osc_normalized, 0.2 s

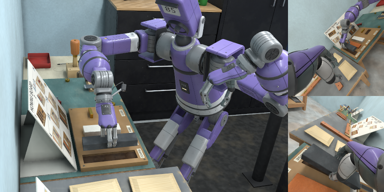R 559 64 87, -4 2 -100, 54 84 -1, 44, tips 15 17 125, 24 75 126, 6 76 125, -10 43 55. L 422 382 340, 0 0 -100, -65 76 0, 30, tips 15 -24 124, 21 -69 126, 4 -69 125, -12 -70 122. Base. Camera 1311 860 834, -67 -58 -45, -69 72 9

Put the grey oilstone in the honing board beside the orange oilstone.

[0.021, 0.054, -0.132, -0.003, 0.002, 0.058, 0.39, 0.000, 0.000, 0.000, 0.000, 0.000, 0.000, 0.000, 0.000, 0.000, 0.000, 0.000, 0.000, 0.000, 0.000, 0.000, 0.000, 0.000, 0.000, 0.37, 0.000, 0.000, 0.000, 0.000, 0.000, 0.000, 0.000, 0.000, 0.000, 0.000, 0.000, 0.000, 0.000, 0.000, 0.000]
